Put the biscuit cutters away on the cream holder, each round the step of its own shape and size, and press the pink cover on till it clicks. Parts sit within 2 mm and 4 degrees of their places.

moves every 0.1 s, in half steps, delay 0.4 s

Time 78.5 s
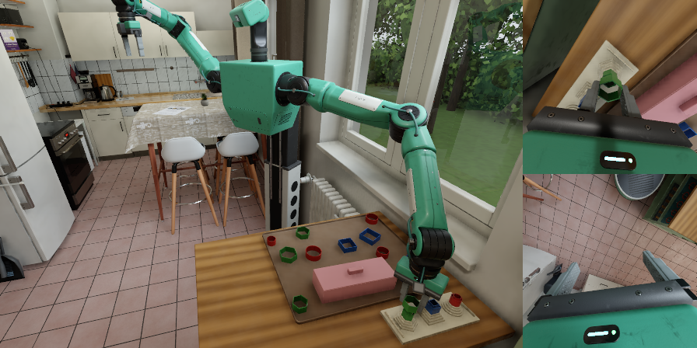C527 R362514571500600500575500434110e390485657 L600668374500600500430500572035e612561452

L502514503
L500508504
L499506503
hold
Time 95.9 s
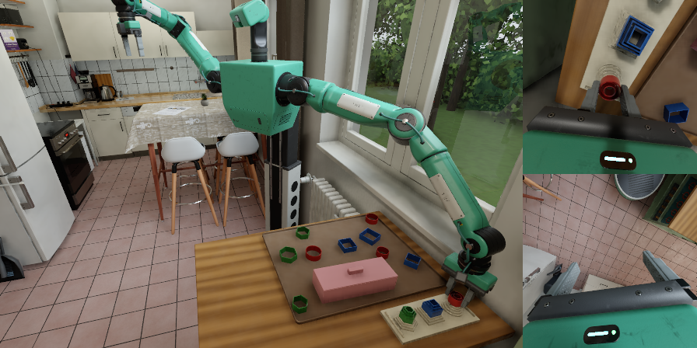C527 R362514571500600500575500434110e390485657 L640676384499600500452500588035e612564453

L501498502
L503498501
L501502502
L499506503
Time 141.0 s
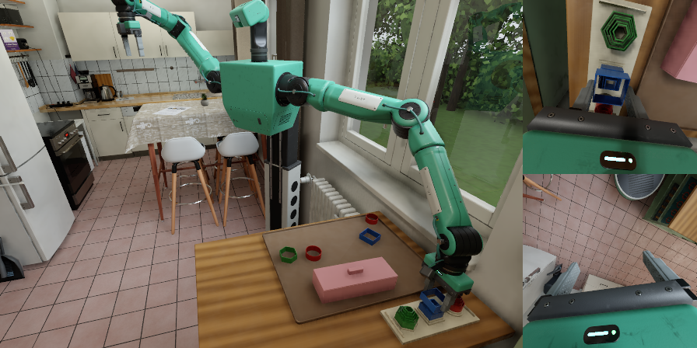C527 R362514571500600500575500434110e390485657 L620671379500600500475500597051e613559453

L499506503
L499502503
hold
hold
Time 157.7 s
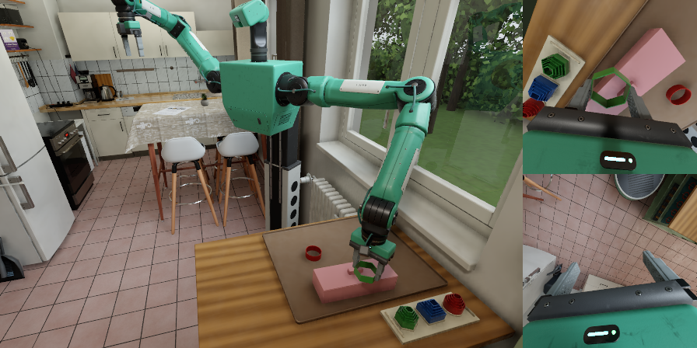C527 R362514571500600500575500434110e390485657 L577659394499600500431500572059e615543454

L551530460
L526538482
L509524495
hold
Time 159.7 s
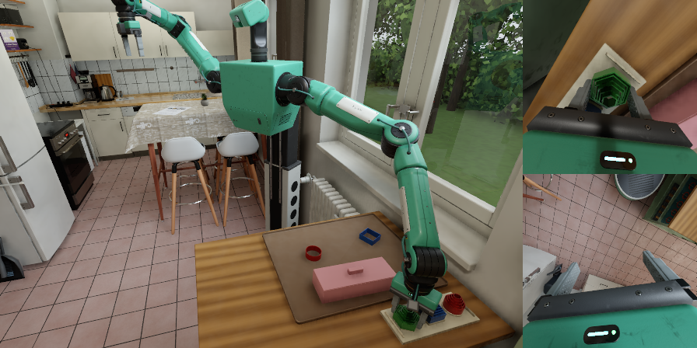C527 R362514571500600500575500434110e390485657 L600682374500600500430500571059e607574451

hold
hold
L501498502501502502510
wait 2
L499498503
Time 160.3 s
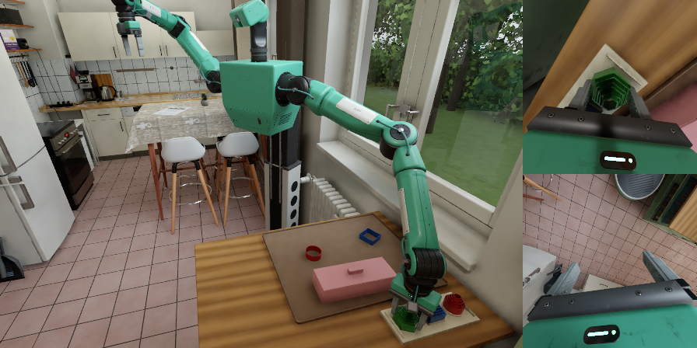C527 R362514571500600500575500434110e390485657 L600683374500600499430500571059e607575451

L501478506
L502444508
L513426525
L527428556500502500500
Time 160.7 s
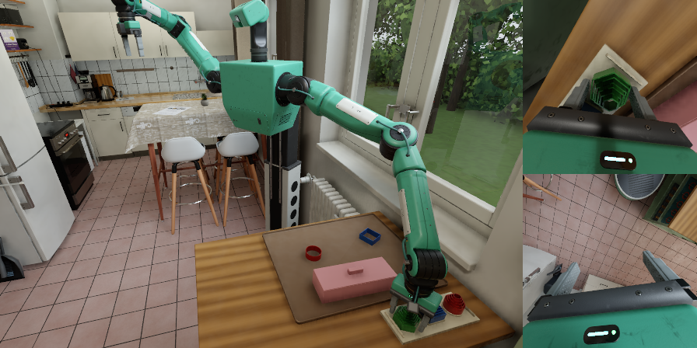C527 R362514571500600500575500434110e390485657 L600683374499600500430499572069e606575451

L535444582500502500503
L537464597500502500500
L535482605e504402511
L530492608501504502500e503426512
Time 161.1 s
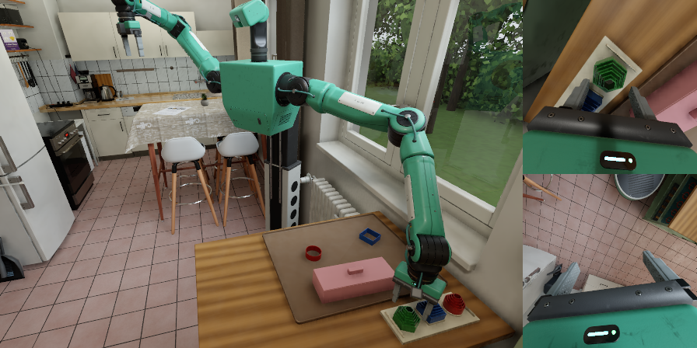C527 R362514571500600500575500434110e390485657 L602672378500600500430500572069e611565452

L524496609
L519498610503502501500
L514498613502502499500
L508498610500504500500
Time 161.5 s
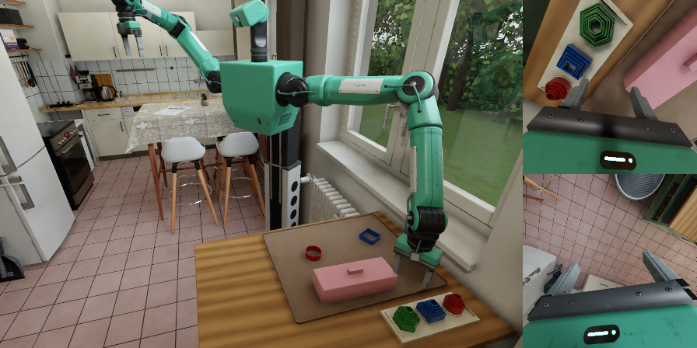C527 R362514571500600500575500433110e390485657 L610666399500600499432501573072e615539454

L500500609
L495502608501502502500
L490504607
L484508598500502500500
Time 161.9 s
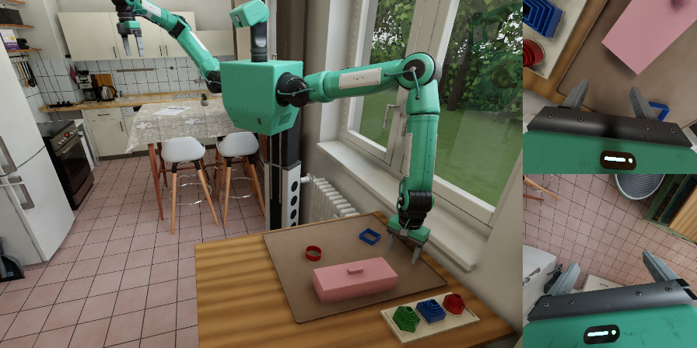C527 R362514571500600500575500434110e390485657 L614666423500600499433501575072e614526457

L481516593502504499500
L476526592e472534461
L477536586501502502500e489550474
L486544558e500556484
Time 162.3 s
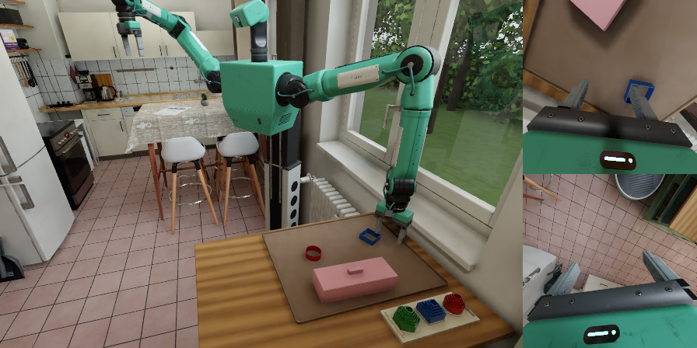C527 R362514571500600500575500434110e390485657 L612667446500600499435500576072e612520456

L495542531e510550497
L500524512
L499506503
hold
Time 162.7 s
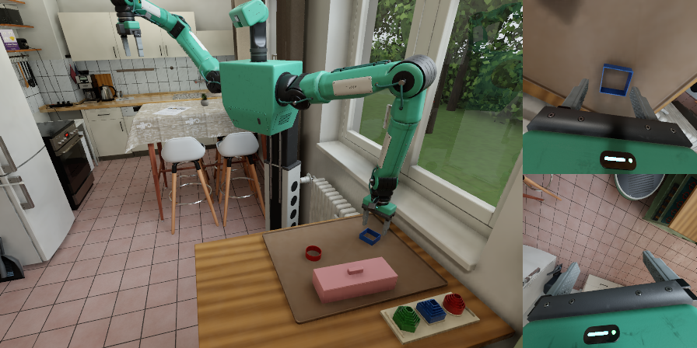C527 R362514571500600500575500434110e390485656 L608674464499600500436500577072e605526447

hold
L501512502
L501526502499500498500
L501528502
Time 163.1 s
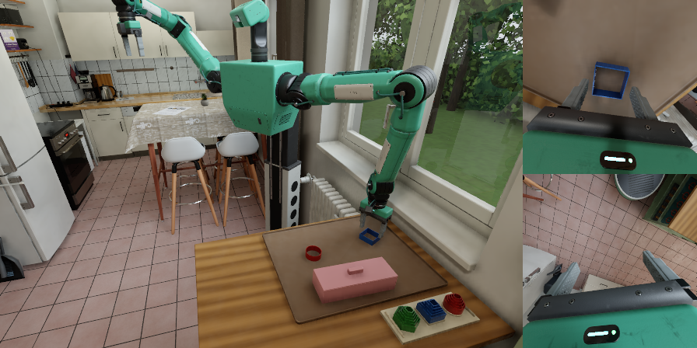C527 R363514571500600500575500434110e390485657 L607679466499600500436500577072e606533447

L502522503
L501512502
L499506503
hold
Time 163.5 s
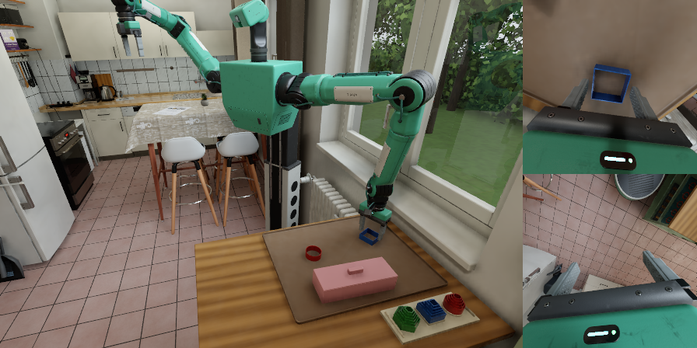C527 R362514571500600500575500434110e390485657 L607682466500600500436500577072e607536447

hold
L500498500500500500481
hold
L501498502
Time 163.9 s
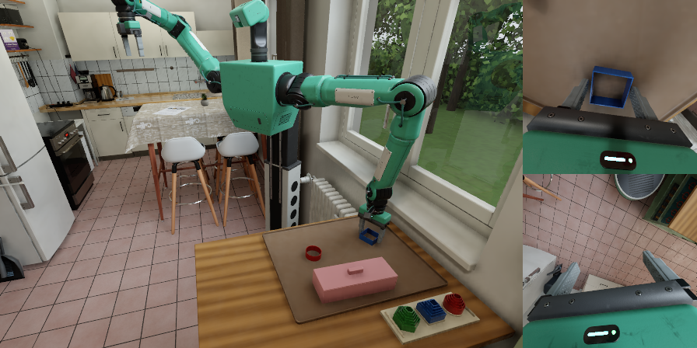C527 R362514571500600500575500434110e390485657 L607685466500600500436500577072e608540448

hold
L501492502
L502468496
L503440486500502500500
L504428465500508500500
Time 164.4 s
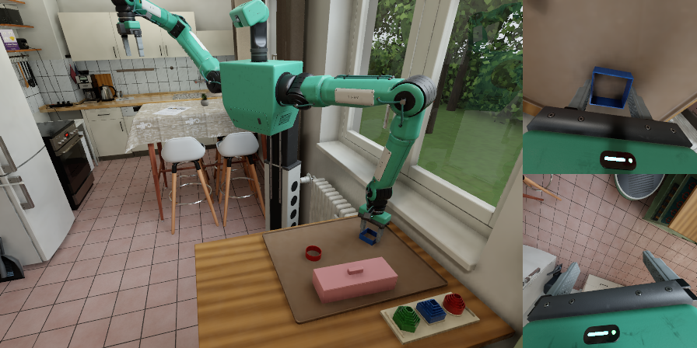C527 R362514571500600500575500434110e390485657 L607685466500600500436500577059e608540448

L506430445500512500500
L512442427500514500500
L517460415500514500500
L519474407500514500500
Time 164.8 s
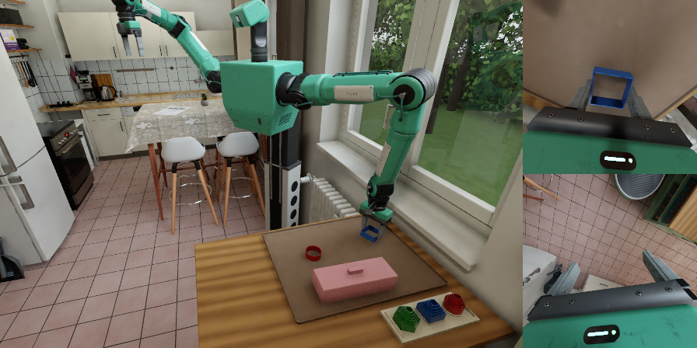C527 R362514571499600500575500434110e390485657 L608678464500600500437500578059e605533446

L518482405500512500500
L515488405500512500500
L514492403498514501500
L514496403498514501500
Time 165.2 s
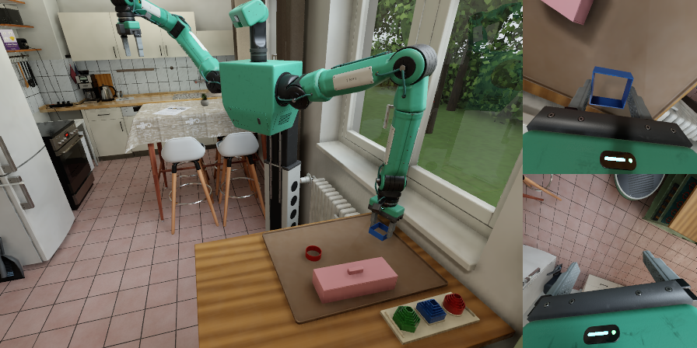C527 R362514571500600500575500434110e390485657 L610666448500600500445500584059e606518451

L515498405499514498500
L514498403499514498500
L515500405498514501500
L516500406498514501500
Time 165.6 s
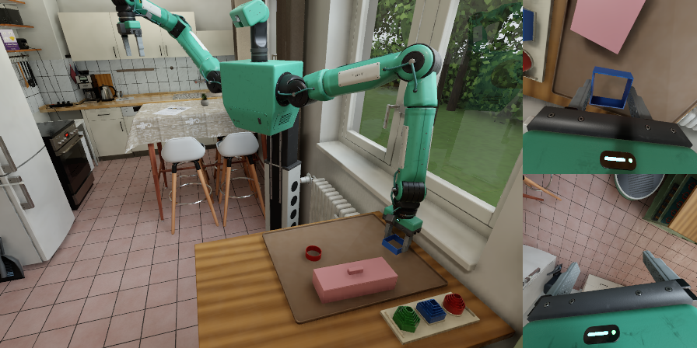C527 R362514571500600500575500434110e390485657 L613663427500600500454500589059e613521458

L516500406499514498500
L516502406499514498500
L515504412497512499500
L508514439497506499500
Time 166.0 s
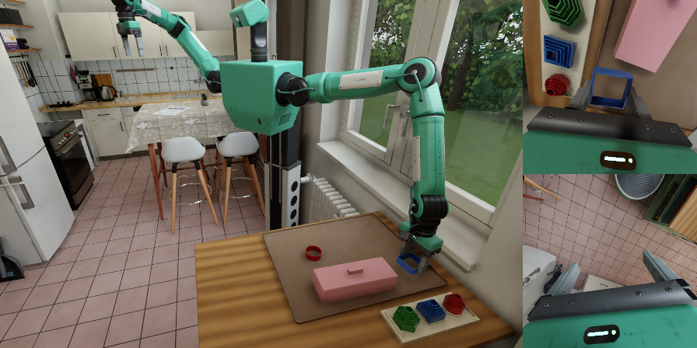C527 R362514571500600500575500434110e390485657 L616663405500600500464500593059e616531457

L504522467499502498500
L503514489
hold
hold
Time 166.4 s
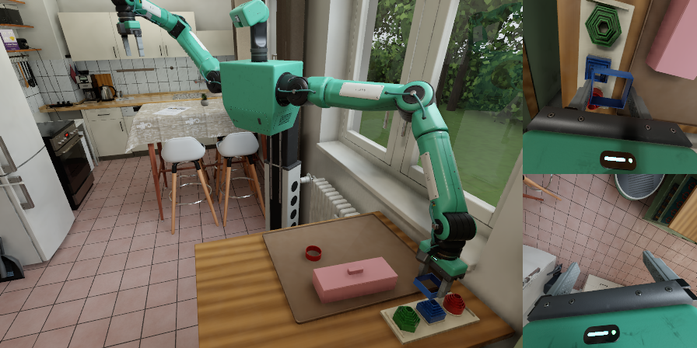C527 R362514571500600500575500434110e390485657 L619664384499600500474500596059e615548454

hold
L499514503
L499530503
L499538503
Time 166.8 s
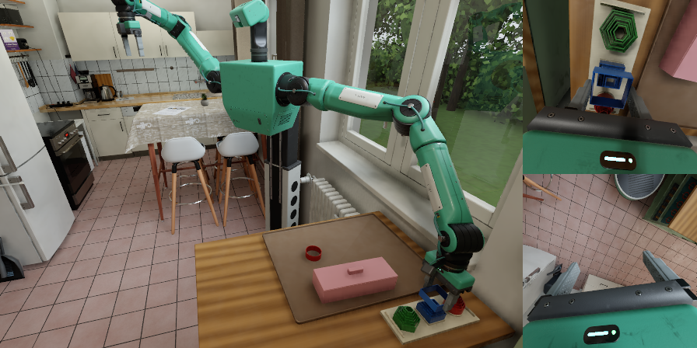C527 R362514571500600500575500434110e390485657 L620667379500600500475500597059e614555453

L499540503
L499540503
L499538503
L499526503
